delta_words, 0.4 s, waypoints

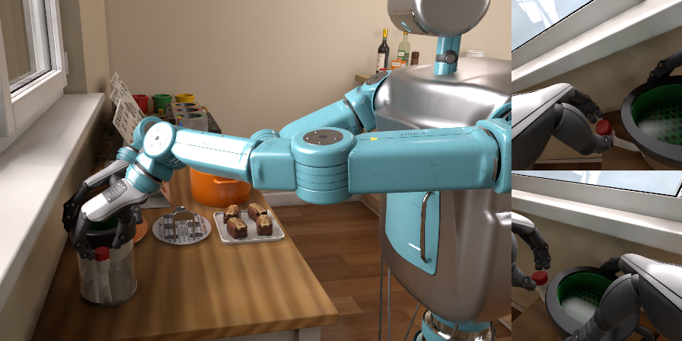R -301 402 901, 13 84 -52, -96 -2 -26, 96, tips 21 -22 118, 23 114 119, 4 113 121. L -268 395 790, -16 97 19, 80 2 60, 35, tips 15 -22 125, 21 -72 126, 4 -72 125. Base. Camera 1269, 0 30 95, 100 -2 0

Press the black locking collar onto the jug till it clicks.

R right 1 down 12 tipright 1t495528507i498480505m500489502 L right 8 up 14 away 11 cw 5 open 1t500500500i500500500m500499500 B500500500
